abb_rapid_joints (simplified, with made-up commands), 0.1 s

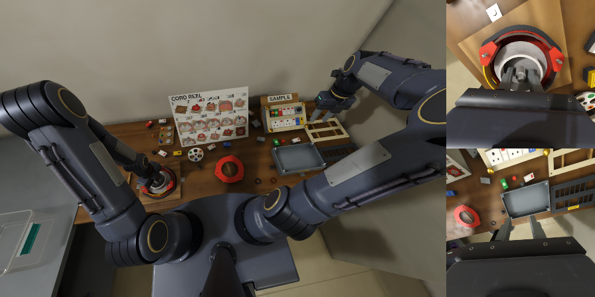R joints 41 11 13 89 -21 72 -13, 381 -469 1117, 0 0 -100, -17 -98 0, 40. L joints -1 42 -25 128 -22 7 65, 325 278 847, 0 0 -100, 87 -50 0, 32. Torso joints 591. Base. Camera 38 -12 1588, 49 -8 -87, -16 -99 0
T_ROB_R: MoveAbsJ [40.7,10.7,13.0,89.4,-21.0,71.8,-13.0], v10, fine, tool0;
T_ROB_R: g_MoveTo 39.9;
T_ROB_L: MoveAbsJ [-1.4,41.8,-25.1,128.4,-22.4,7.0,65.2], v10, fine, tool0;
T_ROB_L: g_MoveTo 32.2;
Set_torso [591.0];
Set_base [0.0,0.0,0.0];

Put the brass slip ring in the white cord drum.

T_ROB_L: MoveAbsJ [-1.9,40.4,-25.2,128.8,-22.4,8.1,65.0], v60, fine, tool0;
